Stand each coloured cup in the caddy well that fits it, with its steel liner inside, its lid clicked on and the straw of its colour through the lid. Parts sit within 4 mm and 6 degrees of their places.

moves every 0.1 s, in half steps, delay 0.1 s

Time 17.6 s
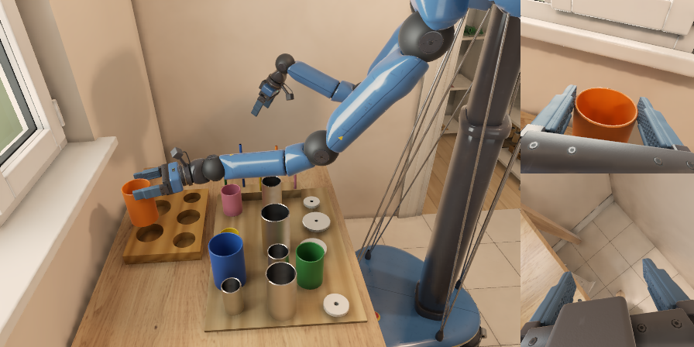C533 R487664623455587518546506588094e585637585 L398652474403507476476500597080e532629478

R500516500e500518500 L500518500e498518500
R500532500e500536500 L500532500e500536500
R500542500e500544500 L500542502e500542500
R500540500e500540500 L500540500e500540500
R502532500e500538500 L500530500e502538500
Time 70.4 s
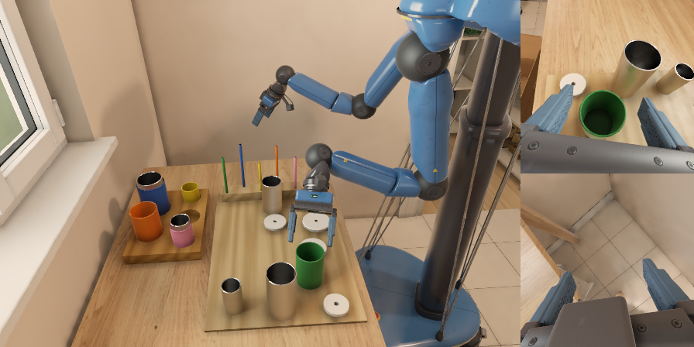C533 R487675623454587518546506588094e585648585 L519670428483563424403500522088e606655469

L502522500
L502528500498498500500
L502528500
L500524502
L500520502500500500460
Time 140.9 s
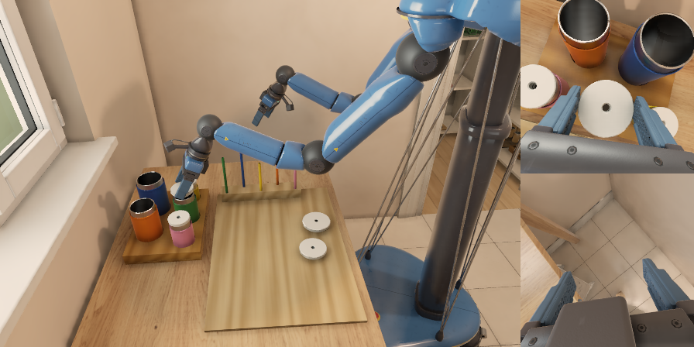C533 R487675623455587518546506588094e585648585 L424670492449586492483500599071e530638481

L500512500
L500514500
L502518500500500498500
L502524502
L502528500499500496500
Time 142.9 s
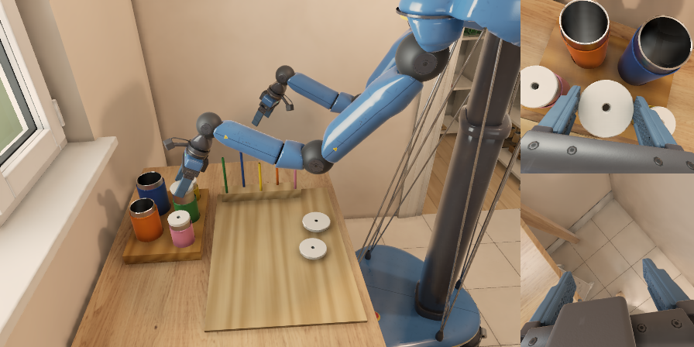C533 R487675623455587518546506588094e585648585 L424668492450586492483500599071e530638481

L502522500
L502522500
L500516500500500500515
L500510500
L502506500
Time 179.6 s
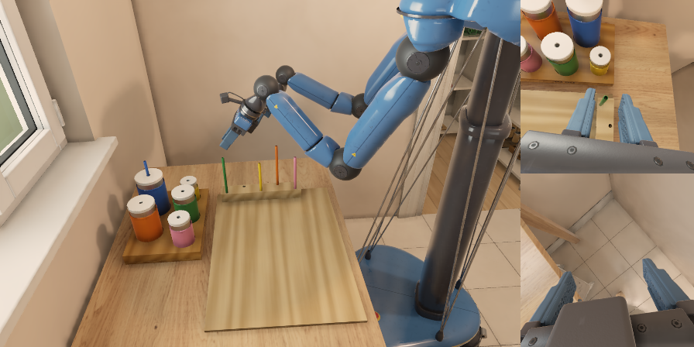C533 R487675623455587518546506588094e585648585 L462646522439579506509499600033e551649488

L609504528500518500500
L607500529500518500500
L595498527500516500500
L580500524500516500500
L563502519500514500500
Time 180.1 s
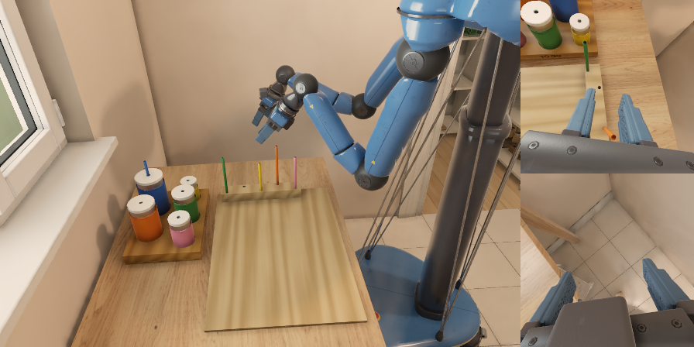C533 R487675623454587518546506588094e585648585 L490646529439578516525500597033e569655483

L547504513500510500500
L530506509500506500500
L515510503
L504506501
hold
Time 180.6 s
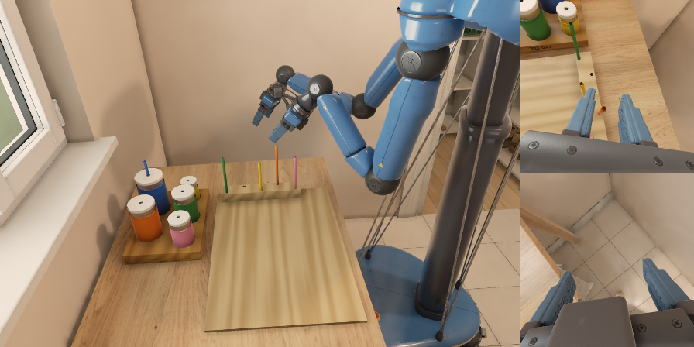C533 R487675623454587518546506588094e585648585 L500648532440577520531500595033e576657479

L500500502500502500500
hold
hold
L502512498
L501524496
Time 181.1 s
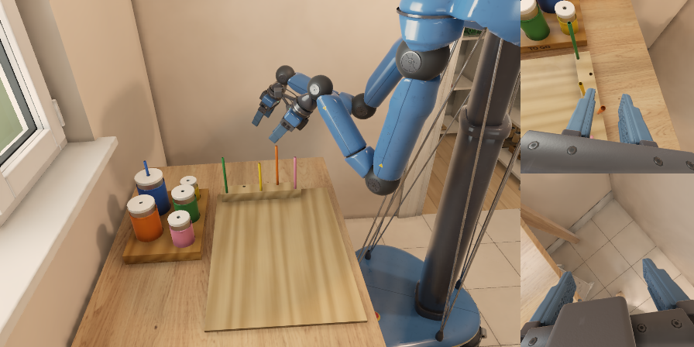C533 R487675623454587518546506588094e585648585 L500648532440577520532500595033e576657479

L500532498500498498500
L500534500
L500532500
L500526500500500500466
L502518500
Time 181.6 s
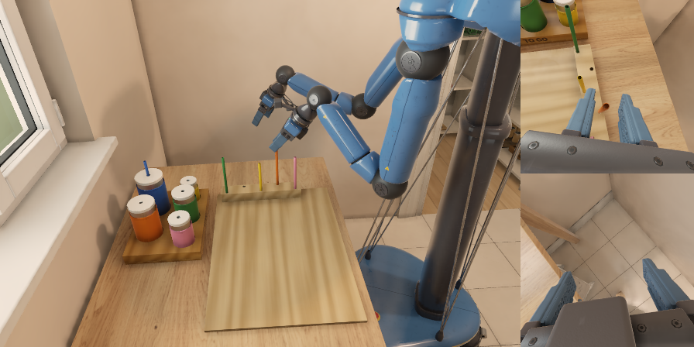C533 R487675623455587518546506588094e585648585 L500657532441578520531500595033e580658475

L502512500
L500506500
hold
hold
hold
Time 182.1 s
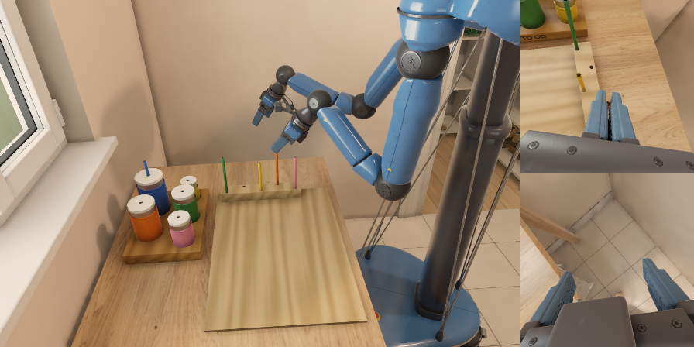C533 R487675623454587518546506588094e585648585 L500660532441578520531500595007e582658473

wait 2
L500486500
L500468500
L500448500
L497436494
L478434468500490500500
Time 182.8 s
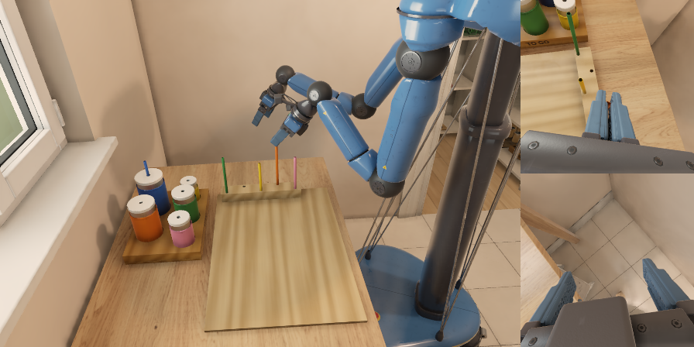C533 R487675623454587518546506588094e585648585 L500651532441578520531500595007e579657476

L456440439500480500500
L441458424500474500500
L429472416498470500500
L423476417498470500500
L420474421500474500500
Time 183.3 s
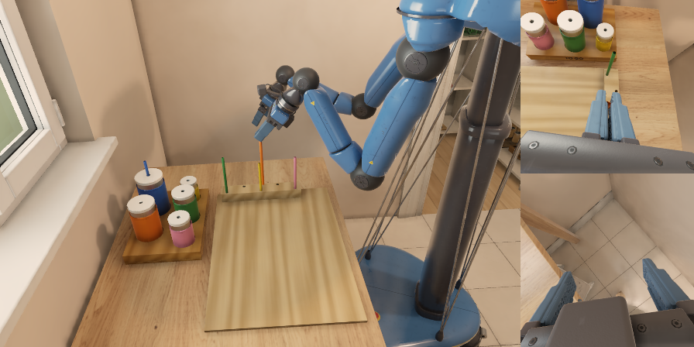C533 R487675623454587518546506588094e585648585 L485638513438578507511500599007e566655482

L415472428500476502500
L411470437498478502500
L410468442498480500500
L408466444500482500500
L406468446500484502500
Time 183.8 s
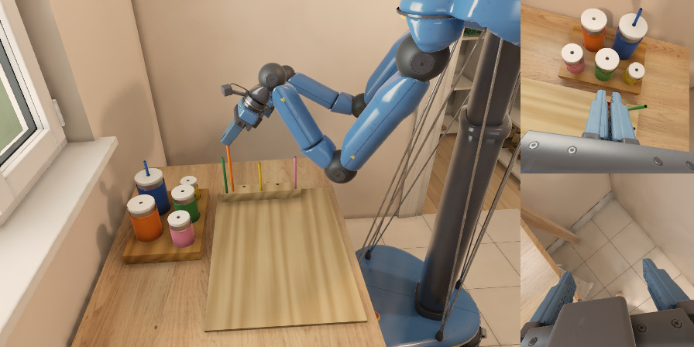C533 R487675623454587518546506588094e585648585 L458629493438578493488500599007e542646483

L405470449500486502500
L403472451500488500500
L402474453498488500500
L398476458498490502500
L398476464500492502500
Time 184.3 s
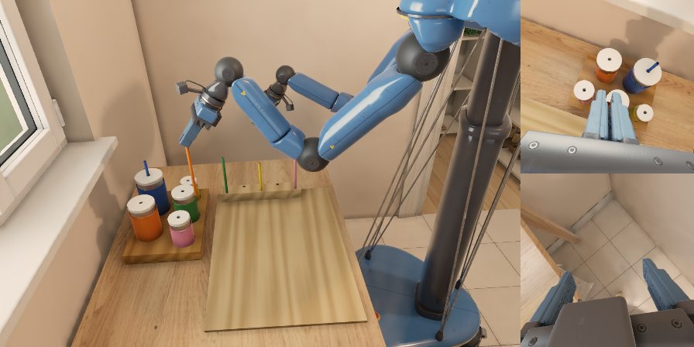C533 R487675623454587518546506588094e585648585 L434623481440579486477500597007e526635480

L395478473500494502500
L395480481500496502500
L406484487500496502500
L419490493
L436498498
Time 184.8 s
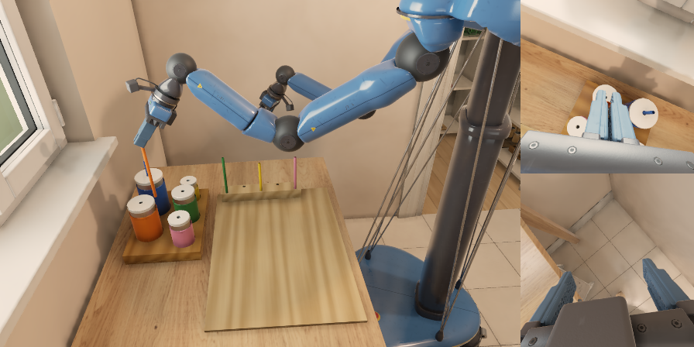C533 R487675623455587518546506588094e585648585 L405618474441579482472500596007e507613478

L453504501
L472510503
L486512503
hold
hold
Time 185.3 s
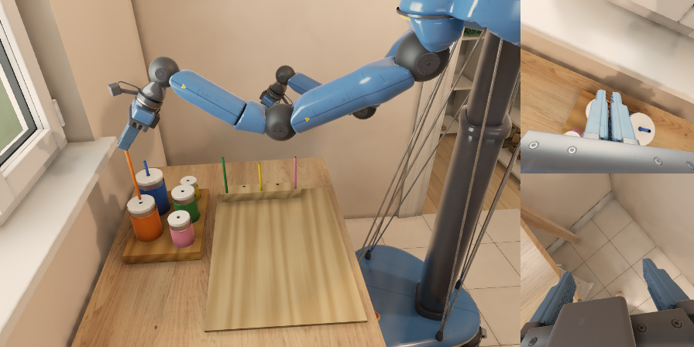C533 R487675623455587518546506588094e585648585 L397619474440578483472500596007e504608477

hold
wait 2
L500508502
L500516502
L500518500
L500518500
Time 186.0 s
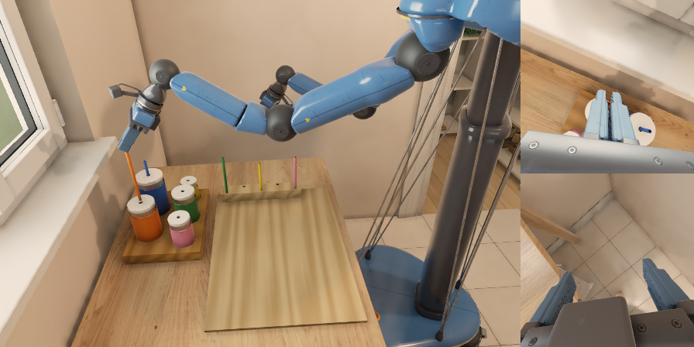C533 R487675623455587518546506588094e585648585 L397621475440578483472500596007e505609478

L502516500
L502512500
hold
L500500500
hold
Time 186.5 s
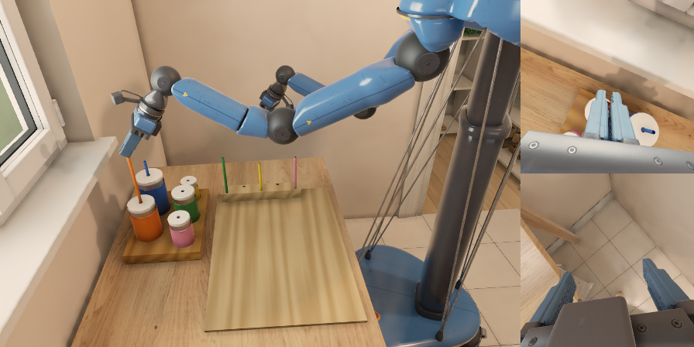C533 R487675623455587518546506588094e585648585 L397625475440578483472500596007e506611477

hold
L500512500
L500528500
L502542500
L502552500
L500560500
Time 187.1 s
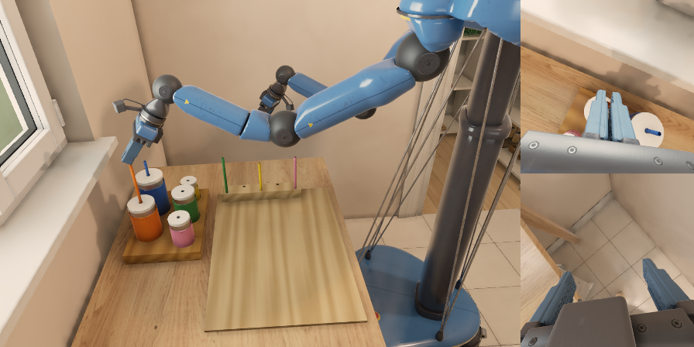C533 R487675623455587518546506588094e585648585 L397634474440578483472500596007e508614477

L500564500
L502566500
L502562500
L502554500
L500544500
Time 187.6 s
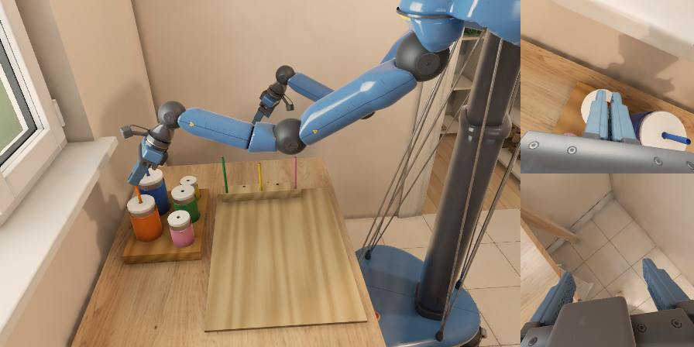C533 R487675623455587518546506588094e585648585 L397651474440578483472500596007e511619477

L500530500
L502520500500500500526
L502514500
L500508500
L500502500
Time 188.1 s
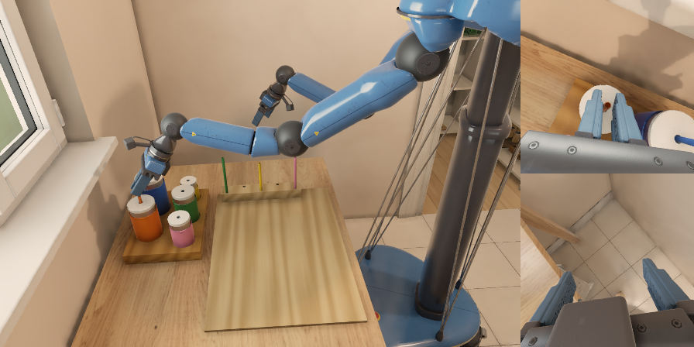C533 R487675623455587518546506588094e585648585 L397657474440578483472500596024e512620477

hold
hold
hold
hold
L500474500
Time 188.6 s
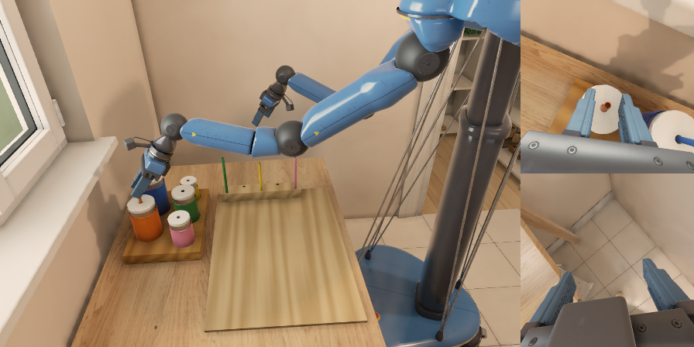C533 R487675623455587518546506588094e585648585 L397657474440578483472500596033e512620477

L502448502
L516446511500502500500
L531462525500504498500
L551488543501506496500
L568510558501510496500
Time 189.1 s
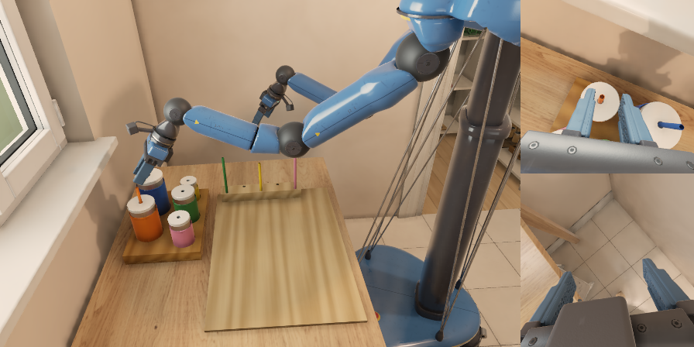C533 R487675623455587518546506588094e585648585 L404647480440579485475500597033e515624479

L577516563501512496500
L579510564501512494500
L579504564501512494500
L580502566501514494500
L580506566500514492500
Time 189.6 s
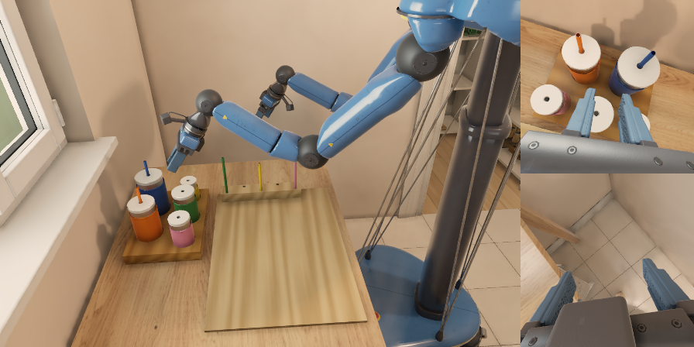C533 R487675623455587518546506588094e585648585 L424649496442581492485500599033e526635483

L578508567500514492500
L578508567501516494500
L577506565501516494500
L568502558501514494500
L556500550499514496500
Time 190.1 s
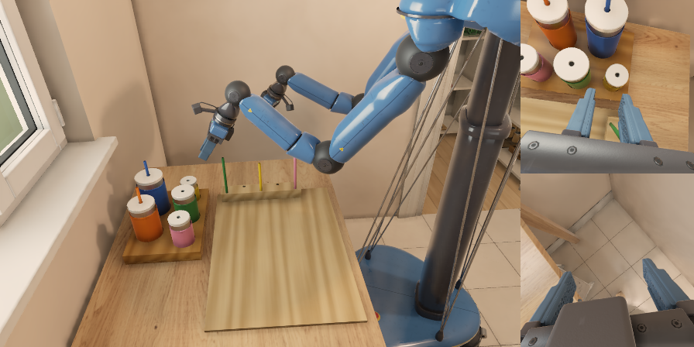C533 R487675623455587518546506588094e585648585 L446650515447585501501500600033e540643489

L544504539499510496500
L534504528500508498500
L521506516
L510508508502502498500
L503506504
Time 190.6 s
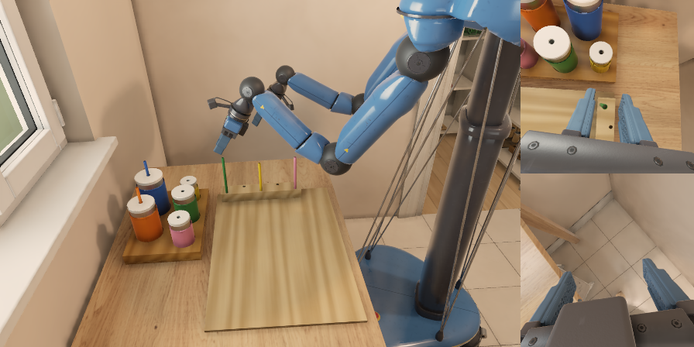C533 R487675623455587518546506588094e585648585 L454652522448585504507500600033e544646490

hold
hold
hold
L500512498
L500526498498500500500
L500532498
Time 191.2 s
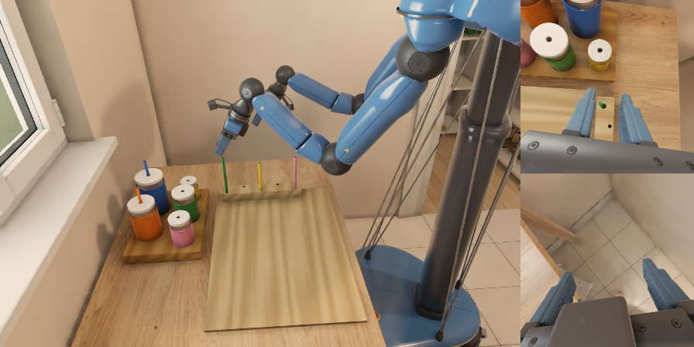C533 R487675623454587518546506588094e585648585 L454653522449586504507499600033e545646490

L500532500
L502532500
L502528500500500500466
L500520500
L500512500
